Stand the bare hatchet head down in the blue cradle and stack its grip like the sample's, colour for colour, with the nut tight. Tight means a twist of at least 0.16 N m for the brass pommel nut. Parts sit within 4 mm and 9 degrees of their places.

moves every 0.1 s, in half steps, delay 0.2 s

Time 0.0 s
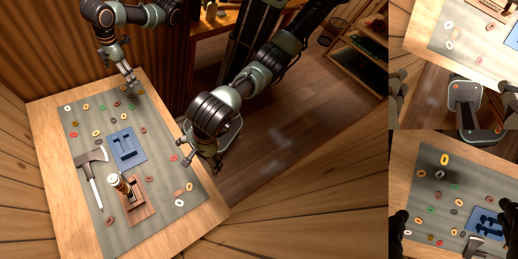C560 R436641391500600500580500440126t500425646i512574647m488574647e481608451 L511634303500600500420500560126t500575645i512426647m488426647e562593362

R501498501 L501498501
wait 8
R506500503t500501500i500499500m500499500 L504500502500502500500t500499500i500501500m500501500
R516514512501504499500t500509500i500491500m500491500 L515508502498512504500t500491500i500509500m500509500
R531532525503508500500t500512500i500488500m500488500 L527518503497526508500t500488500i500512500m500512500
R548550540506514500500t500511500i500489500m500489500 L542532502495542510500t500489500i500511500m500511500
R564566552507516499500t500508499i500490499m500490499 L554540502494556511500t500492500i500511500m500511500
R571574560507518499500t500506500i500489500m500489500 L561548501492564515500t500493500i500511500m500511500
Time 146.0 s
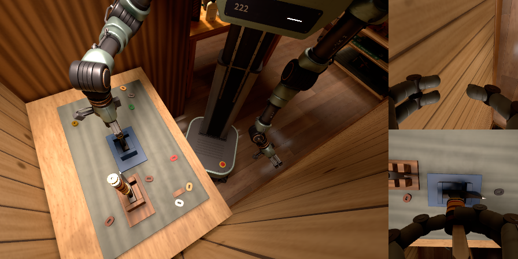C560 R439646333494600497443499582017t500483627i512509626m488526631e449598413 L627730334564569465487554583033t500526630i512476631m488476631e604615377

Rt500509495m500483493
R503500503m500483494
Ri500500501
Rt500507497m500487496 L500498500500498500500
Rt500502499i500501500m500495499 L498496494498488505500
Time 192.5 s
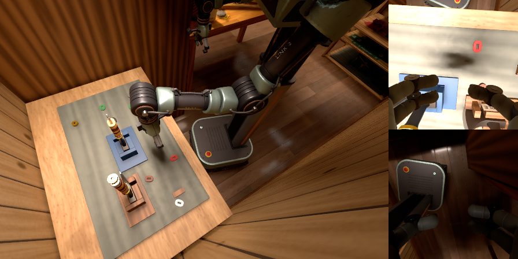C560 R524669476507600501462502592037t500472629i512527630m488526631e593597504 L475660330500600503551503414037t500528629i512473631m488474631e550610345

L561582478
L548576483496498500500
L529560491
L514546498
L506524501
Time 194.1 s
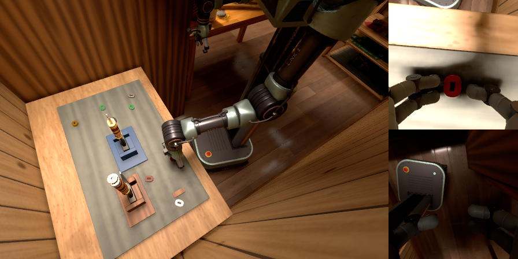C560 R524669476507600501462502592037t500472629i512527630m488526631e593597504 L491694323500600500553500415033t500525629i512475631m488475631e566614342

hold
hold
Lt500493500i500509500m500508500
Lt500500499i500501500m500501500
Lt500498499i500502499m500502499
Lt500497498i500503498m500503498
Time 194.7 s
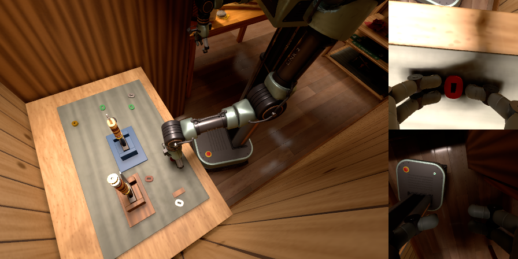C560 R524669476507600501462502592037t500472629i512527630m488526631e593597504 L491695323500600500553500415027t500522629i512479631m488479631e565614342

Lt500495498m500504498
Lt500496499m500504499
Lt500499502i500501502m500501502
Li500503502m500503502
Lt500503502m500498501
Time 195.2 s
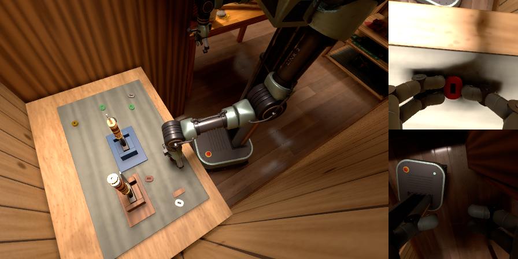C560 R524669476507600501462502592037t500472629i512527630m488526631e593597504 L491695323500600500553500415020t500519627i512482629m488482629e565614342

Lt500501500i500500499m500500499
Lt500498499i500500499m500501499
Li500500499
Li500502500m500502500
L502496500t500497499i500502499m500503499
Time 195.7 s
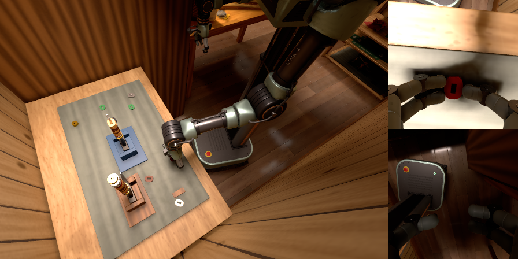C560 R524669476507600501462502592037t500472629i512527630m488526631e593597504 L491695323500600500553500415020t500520629i512483630m488482630e565614342

L502494500
L502494500i500503499
L500482500t500497499m500503499
L496462500498504498500t500496499
L486438502492512495500i500503499
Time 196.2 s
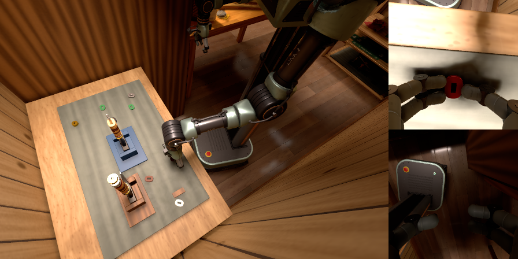C560 R524669476507600501462502592037t500472629i512527630m488526631e593597504 L491694323500600500553500415019t500519629i512483630m488483630e566614342

L471416509483524488500m500504499
L458402514480536484500t500495498i500504499
L446394516480546484500i500504498
L440392516485550488500m500505498
L440392514494550495500t500495497
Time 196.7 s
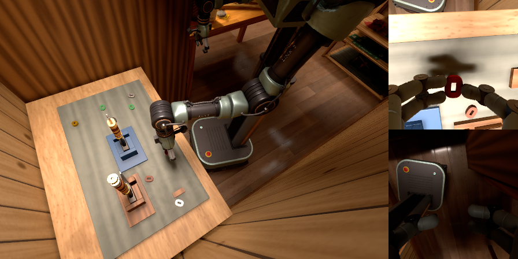C560 R524669476507600501462502592037t500472629i512527630m488526631e593597504 L483672325507599486530484406018t500519630i512484631m488483631e557613350

L436392511502552498500
L432396511502550498500
L428404514495544491500
L421408522486538482500
L420410530480534476500
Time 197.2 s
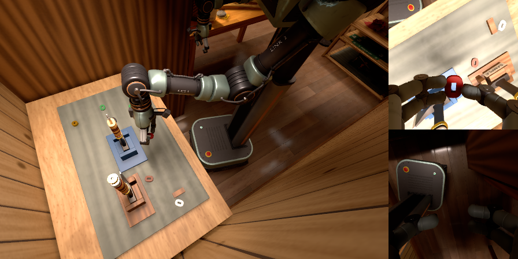C560 R524669476507600501462502592037t500472629i512527630m488526631e593597504 L468648328504598482490482402018t500519630i512484630m488484631e544608353

L428410534479534474500
L434412535487542474500
L436422533500552480500
L445446522519558488500
L454472513536560498500
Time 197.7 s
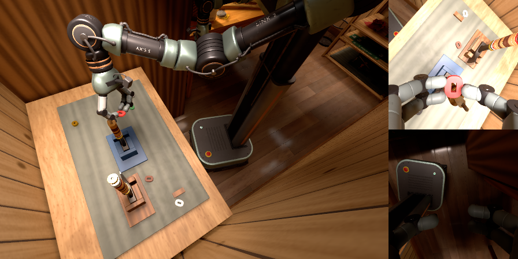C560 R524669476507600501462502592037t500472629i512527630m488526631e593597504 L448625336515592465453476415018t500519630i512484630m488484631e519589362

L468492503542554506500
L478502498539544512500
L487506495533534512500
L495510491523524511500
L499512492515514508500
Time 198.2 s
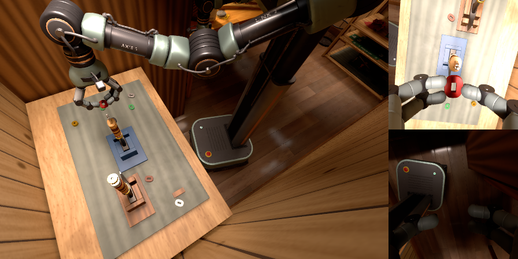C560 R524669476507600501462502592037t500472629i512527630m488526631e593597504 L437621339501599489419495442018t500519630i512484630m488484631e513583355

hold
L502500498502502502500
hold
L504498500500500500500
L507500495
